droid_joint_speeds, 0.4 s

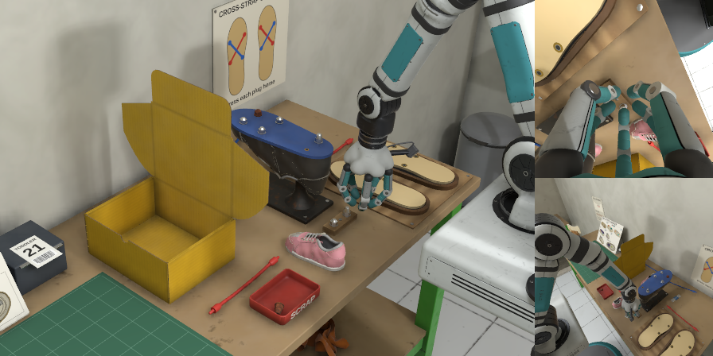R joints 9 23 132 1 22 -100, 450 -58 898, 5 0 -100, 0 100 0, 26, tips 0 -21 147, 20 -6 147, 12 17 147, -12 17 146, -20 -7 146. Torso joints 722. Base. Camera -311 1224 1906, 52 -65 -55, -77 -64 3

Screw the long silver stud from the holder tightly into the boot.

[-0.02, 0.34, -0.29, -0.03, -0.04, 0.08, 0.84, 0.000, 0.000, 0.000, 0.000, 0.000, 0.000, 0.000, 0.000, 0.000, 0.000, 0.000, 0.000, 0.000, 0.000, 0.000, 0.000, 0.000, 0.000, 0.000]
